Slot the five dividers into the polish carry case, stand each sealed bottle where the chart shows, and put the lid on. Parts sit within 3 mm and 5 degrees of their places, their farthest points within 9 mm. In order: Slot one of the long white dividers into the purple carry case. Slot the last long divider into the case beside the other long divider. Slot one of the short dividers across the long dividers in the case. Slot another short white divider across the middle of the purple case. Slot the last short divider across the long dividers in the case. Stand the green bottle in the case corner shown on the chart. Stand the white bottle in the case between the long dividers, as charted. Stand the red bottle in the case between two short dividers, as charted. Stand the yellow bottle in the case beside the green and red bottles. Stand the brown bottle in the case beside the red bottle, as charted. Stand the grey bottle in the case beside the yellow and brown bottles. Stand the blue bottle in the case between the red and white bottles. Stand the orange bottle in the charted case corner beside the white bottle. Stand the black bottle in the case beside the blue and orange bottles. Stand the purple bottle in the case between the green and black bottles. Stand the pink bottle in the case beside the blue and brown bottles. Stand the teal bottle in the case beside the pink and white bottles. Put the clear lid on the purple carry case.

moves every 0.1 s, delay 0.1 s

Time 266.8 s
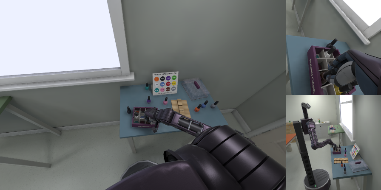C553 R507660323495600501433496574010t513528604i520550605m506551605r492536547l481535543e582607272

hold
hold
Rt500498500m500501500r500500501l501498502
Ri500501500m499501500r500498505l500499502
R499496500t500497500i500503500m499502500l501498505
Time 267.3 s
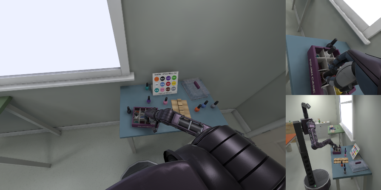C553 R507660323495600501433496574018t512524604i520554605m506555605r492536547l481535543e582607272

R499490500r500499503l500500503
R505484501500501499500r500500502l500500502
R515481504500503499500r500500502l500500501
R527484507500508500500l500500501
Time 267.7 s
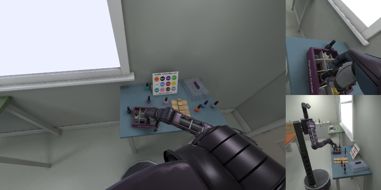C553 R507657323496600501433496574023t512522604i520557605m505557605r492534552l482534547e583605273

R537491510500514500500r500500502l500500501
R544496512499518500500r500500502l500500501
R546499513499519499500
R546501513500520499500l501499502
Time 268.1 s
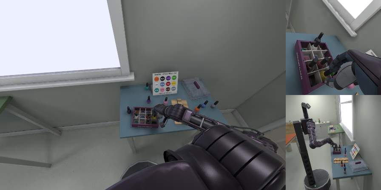C553 R519652326496600501444496582023t512522604i520557605m505557605r492534554l482534548e591598270

R546501513500520499500
R547501513500520499500
R546501513499520499500
R546501513499520499500
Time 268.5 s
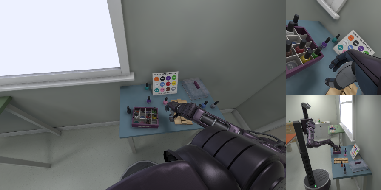C553 R541652332497600502472497596023t512521604i520557605m505557605r492534555l482532550e595594263

R546501513500520499500
R546501513500520499500
R546501513500520499500
R545501513499519499500e501499499
